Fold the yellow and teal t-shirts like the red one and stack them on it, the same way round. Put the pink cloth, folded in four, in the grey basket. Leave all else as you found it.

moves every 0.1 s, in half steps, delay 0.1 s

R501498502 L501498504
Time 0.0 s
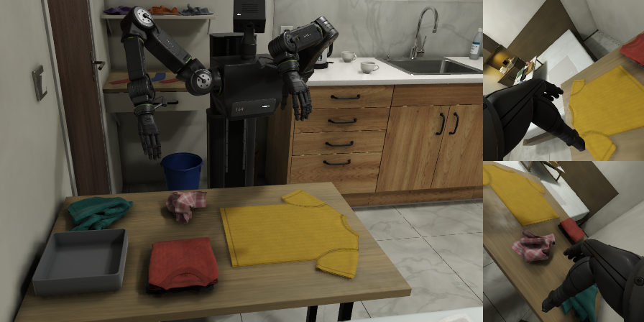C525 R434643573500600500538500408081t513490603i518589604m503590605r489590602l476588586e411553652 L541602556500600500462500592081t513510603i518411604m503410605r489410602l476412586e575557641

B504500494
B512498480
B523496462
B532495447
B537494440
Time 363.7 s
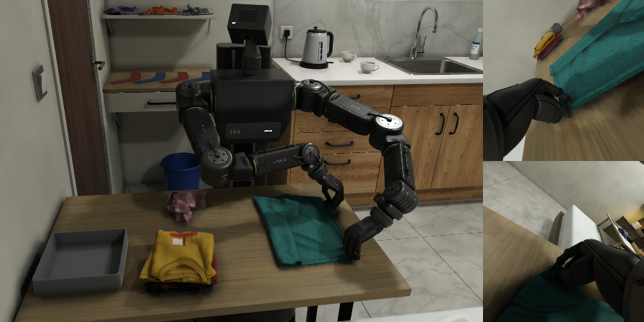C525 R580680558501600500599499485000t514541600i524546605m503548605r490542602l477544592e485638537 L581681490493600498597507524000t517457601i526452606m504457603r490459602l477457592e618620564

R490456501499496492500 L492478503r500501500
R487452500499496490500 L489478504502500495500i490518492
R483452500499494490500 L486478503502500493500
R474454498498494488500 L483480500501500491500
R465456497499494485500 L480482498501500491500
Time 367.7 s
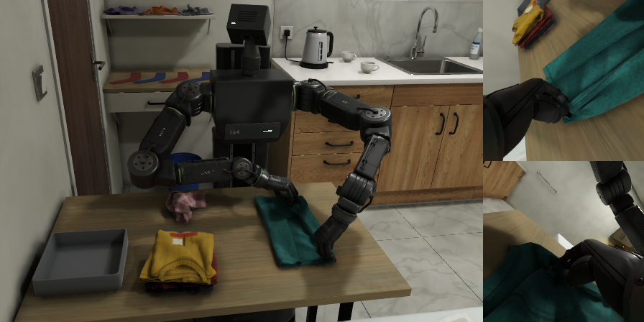C525 R544677552539592499592461498000t512542601i520548605m504549606r490544602l477546592e431645543 L564679488524597507593475528000t515456601i521449607m503458603r490458602l477456592e605610553

R492498501500500519500t501481504i498506500m500505500r500508500l500506500 L496498501495498517500t497522504i497498498m500487502r500489500l501492500
R490500501500500519500t501487502i499504500m500502500r500503500 L496498501493500517500t497516503i498500499m500492502r500495500l500495500
R490500501500500519500t500491501i499507500m500507500r500507500l500506500 L496498501493500517500t499511501i499493500m500491501r500492500l500492500
R492500501501500521500t500499500i500501500m500501500r500502500l500503500 L494498502493500517500t500501500i500498500m500499500r500498500l500496500
R492498501500498523500t500496500i500506500m500506500r500507500l500507500 L494498502495500517500t501504500i501493501m500495500r500493500l500493500
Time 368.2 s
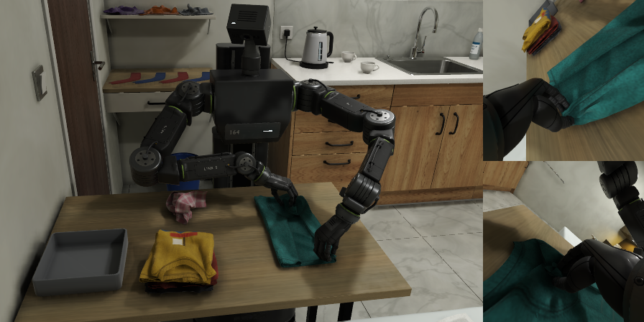C525 R542677552527596499596473498019t513522605i517554605m503554605r490554602l477555592e434641539 L563679488513599503595487529019t512477605i517447605m503445606r489447602l477446592e608613556

R494500500500498525500t500500499i500502500m500502500r500502500l500503500 L494498502496500518500t501500500i500498500m500499500r500498500l500497500e510514509
R494500500499496528500t500494500i500507500m500507500r500507500l500508500e533462472 L494498502494500519500t500506500i500493500m500494500r500493500l500493500
R494500502499496528500t500499500i500501500m500501500r500501500l500502500 L494498502494500519500t500501500i500499500m500499500r500499500l500498499
R492500501499496528500t500494500i500506500m500506500r500506500l500506500 L494498502494500519500t500506500i500494500m500494500r500494500l500494499
R490500501499496528500t500499500i500501500m500501500r500502500l500501500 L492498501494500519500t500501500i500499500m500499500r500499500l500499500
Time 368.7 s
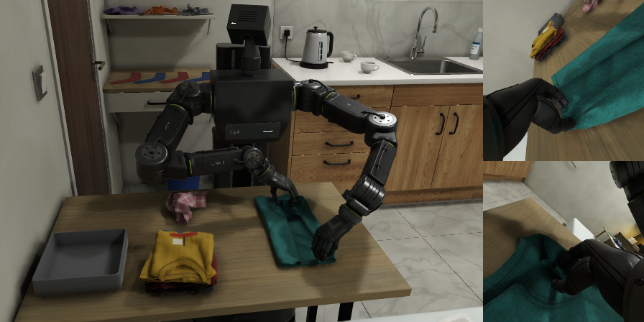C525 R540677552510599500599490500028t512519605i517559605m503559605r490560602l477562592e439635534 L561679487500600500596500529027t512480605i518441606m503441605r489441602l477439592e611616558

R482500498500496525500t500494500i500506500m500506500r500506500l500506500 L485498499495500517500t500505500i500495500m500495500r500495500l500495500
R473500497500494523500t500498500i500501500m500501500r500501500l500501500 L480498496495500515500t500501500i500499500m500499500r500499500l500499500
R465500495498494520500t500495500i500505500m500505500r500504500l500505500 L473498497496500514500t500503500i500497500m500497500r500496500l500497500
R458498495500494517500i500503500r500503500 L471498497496500512500r500498500
R454498495500496513500 L470496498
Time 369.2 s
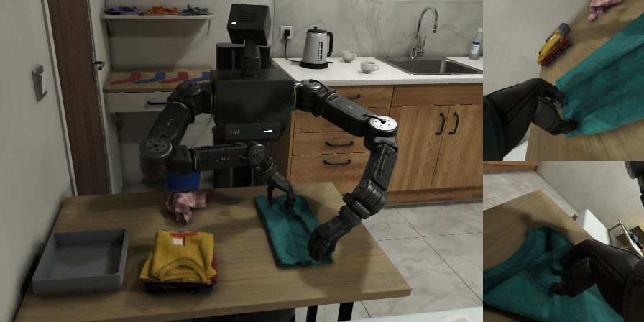C525 R535677551494600500600506503039t512514605i517565605m503565606r490565602l477567592e442629531 L558679487489599497595511529035t512484605i518437606m503437606r489436602l477434592e612619559

R451498494 L470498498
R454500495 L471498497
R456500494 L476496498
R460496495499502498500 L485494499500498500500
R465490495500504494500 L492488501500496500500
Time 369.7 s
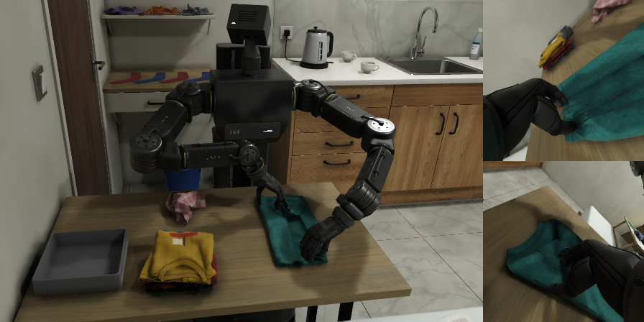C525 R526677550490600500599510505042t512512605i518567605m503567606r490567602l477569592e435626533 L553678486487599496595514529038t512486605i518436606m503436606r489435602l477434592e610621558

R470480493499506490500 L499480503500494500500
R473470490500508487500 L501470504498492501500
R479460488500508487500e457476515 L506460504498490501500
R483454487500510487500 L508452504500490500500
R485452486500512489500 L511456502500488500500e515468507
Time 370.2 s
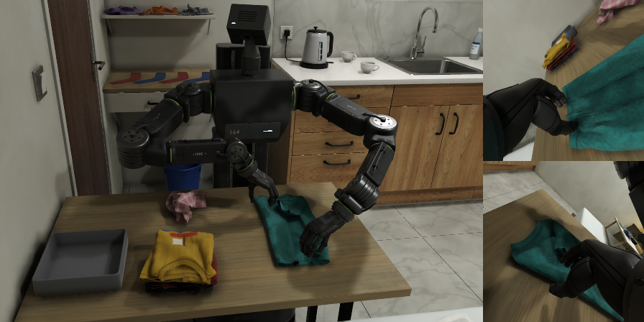C525 R521673548497600500600503500042t512512605i518567605m503567606r490567602l477569592e426625536 L553674486487599495593514533037t512486605i518436606m503436606r489435602l477434592e611619559

R484454484499516490500m500499500l500499500 L511464500501484502500
R483456481499520492500 L513472500499482503500
R483458476497522492500t500501500i500499500 L515476501499480503500
R484460472498522494500 L517478500499480503500
R486464467498522494500r500499500 L522478501499480503500
